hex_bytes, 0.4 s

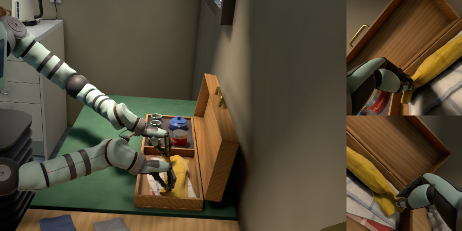R 35 647 970, 40 91 10, 91 -41 5, 0, tips 13 31 106, 19 42 105, 2 41 106. L 25 644 1159, 42 91 -4, -91 41 -6, 0, tips 14 -33 106, 20 -42 105, 4 -40 106. Base. Camera 1483, 3 40 92, 100 -8 0

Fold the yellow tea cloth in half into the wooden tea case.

82171480F8707D6827FFF8008008008008008008008008007D28EB830785836835FFF800800800800800800800800800800800800
